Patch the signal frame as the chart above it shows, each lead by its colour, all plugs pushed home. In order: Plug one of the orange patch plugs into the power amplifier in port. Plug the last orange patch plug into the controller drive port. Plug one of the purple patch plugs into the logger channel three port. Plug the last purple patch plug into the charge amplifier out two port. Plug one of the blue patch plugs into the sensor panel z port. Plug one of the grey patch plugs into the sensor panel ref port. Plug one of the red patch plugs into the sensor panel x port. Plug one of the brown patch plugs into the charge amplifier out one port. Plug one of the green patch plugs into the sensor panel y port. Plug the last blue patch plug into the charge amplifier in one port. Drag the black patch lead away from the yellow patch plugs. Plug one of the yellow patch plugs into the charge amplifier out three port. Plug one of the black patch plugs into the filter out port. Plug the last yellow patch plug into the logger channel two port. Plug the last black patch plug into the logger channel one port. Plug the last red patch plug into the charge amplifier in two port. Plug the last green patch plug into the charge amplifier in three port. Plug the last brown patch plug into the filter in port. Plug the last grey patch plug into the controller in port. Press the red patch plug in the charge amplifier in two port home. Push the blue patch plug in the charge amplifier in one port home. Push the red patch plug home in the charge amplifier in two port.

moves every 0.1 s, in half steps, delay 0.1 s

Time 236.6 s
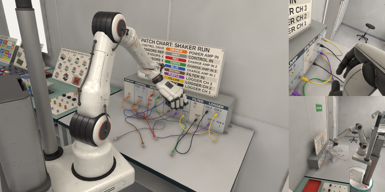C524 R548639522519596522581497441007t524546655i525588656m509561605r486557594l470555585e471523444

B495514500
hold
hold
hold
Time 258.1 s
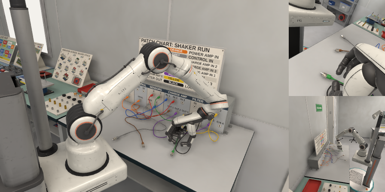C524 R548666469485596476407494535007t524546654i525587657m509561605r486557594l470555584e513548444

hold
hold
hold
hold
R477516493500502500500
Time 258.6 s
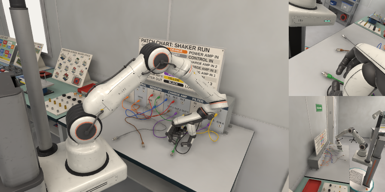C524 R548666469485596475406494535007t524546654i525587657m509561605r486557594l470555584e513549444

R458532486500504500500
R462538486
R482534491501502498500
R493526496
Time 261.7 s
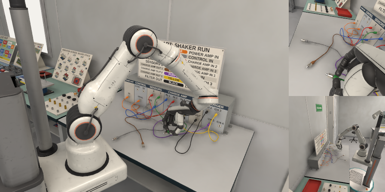C524 R536654484469594484465504594000t525553654i526580656m509564589r486561580l469559572e495530434

R503462566504568502500i503485492
R507464566506568501500
R509466567506568501500
R513470564508568502500
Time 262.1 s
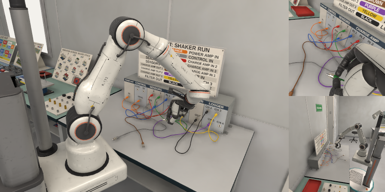C524 R537647498463593501509503600000t525553654i526580656m509564589r486561580l469559572e486525432

R515474561509568500500
R518480554507568499500
R519486547507566499500
R519492538507568499500
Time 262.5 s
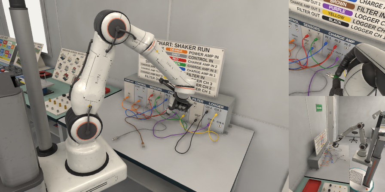C524 R540642512467592522556500583000t525553654i526580656m509564589r486561580l469559572e475520430

R516498530504568500500
R514500521502566501500
R514500516501564503500
R513498515501564503500
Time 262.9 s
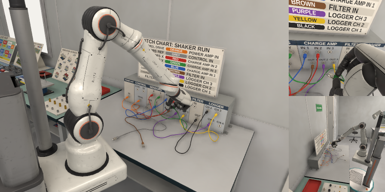C524 R546641521483590540592500539000t525553654i526580656m509564589r486561580l469559572e466518430

R509496513500564504500
R506498514499566506500
R505506516498566508500
R504516524497564510500
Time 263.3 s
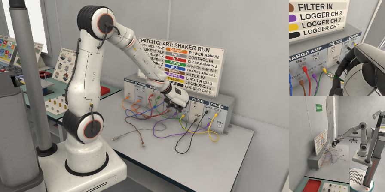C524 R549641525500589545599505490000t525553654i526580656m509564589r486561580l469559572e464519435

R504526529496562513500
R501532530494556513500
R498530526495546511500
R497516514496526507500
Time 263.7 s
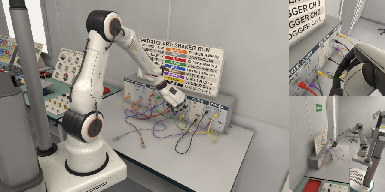C524 R551646530510591541587512452000t525553654i526580656m509564589r486561580l469559572e469523446

R498504504
hold
Rt502515493i503487493
R502500501t502510496i502491496m500500499r499501498l500501499
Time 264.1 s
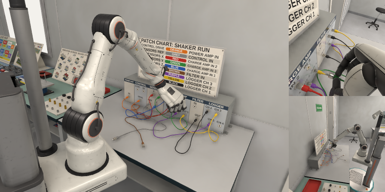C524 R551648532512592538580514442000t525553654i526580656m509564589r486561580l469559572e470525451

R511498514496500503500t501507497i501494497
R522498529493500505500
R526498537493500505500
R528498538494500504500t501509496i501492496m500500501r500500501l501499501
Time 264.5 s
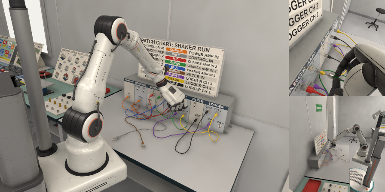C524 R554649536510593535580514441000t525553654i526580656m509564588r485561578l468560571e474529457

R523496529t502511495i502490495
R515496519t502512494i502489494
R508496511t502514493i503487493
R505496507t501510495i501491495r500500499
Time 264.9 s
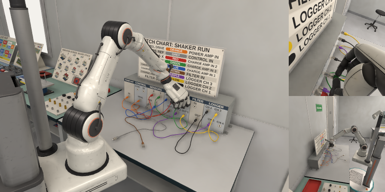C524 R558648542508594532580513441000t525553654i526580656m509564589r486561579l469559572e477532461

R504498504t501507497i501494497
R503498504
Rt501509496i501492496
Rt502510495i502490495
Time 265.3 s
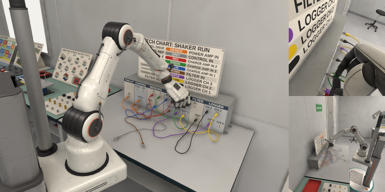C524 R559648544509594533580513441000t524553654i526581656m509564589r486561579l469559572e477533462

Rt502512494i502488494
Rt502514493i502487493
Rt503518491i504483491
R504496502t503520489i504481489
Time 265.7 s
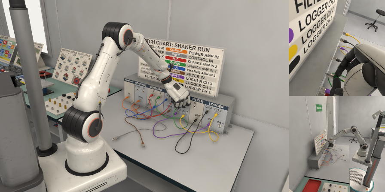C524 R559648544509594533580513441000t524554654i527581656m509564589r486561579l469559572e477533462

R504496504t503520489i503479488
R504494511t504520489
R505496509
R506494510
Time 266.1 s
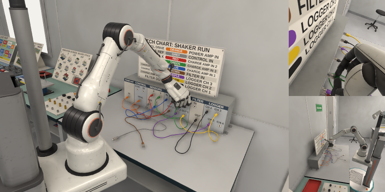C524 R560648544509594533579513441000t522555654i526581657m509564589r486561579l469559572e478534463

R506494510
R507496512
R507496512
R507498512
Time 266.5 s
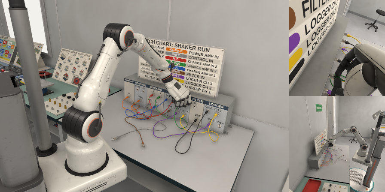C524 R561648546509594533579513441000t521555654i526581657m509564589r486561579l469559572e478534463

hold
hold
R501498503t504515492i503484491
R496498496t501505498i501494498
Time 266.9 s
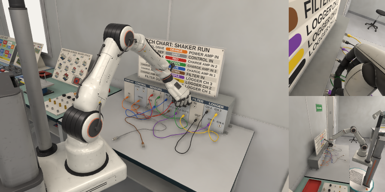C524 R560648546509594533579513441000t521555654i526581657m509564589r486561579l469559572e478534463

R496500496t500499500i500501500
Rt500499500
Rt500498500i500502500
Rt500498500i500502500
Rt500494500i499505500m500499503r500499502l500499502
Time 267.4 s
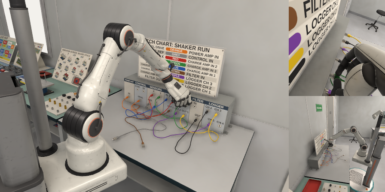C524 R560648546509594533580513441000t522553654i526583657m509564589r486561579l469559572e478534463

Rt501493500m500499508
Rt503493501m500499508r500497509l501497507
Rt503495501m499500509r500498506l501499504
Rt502499501i500499500m499499508r500497506l501498508
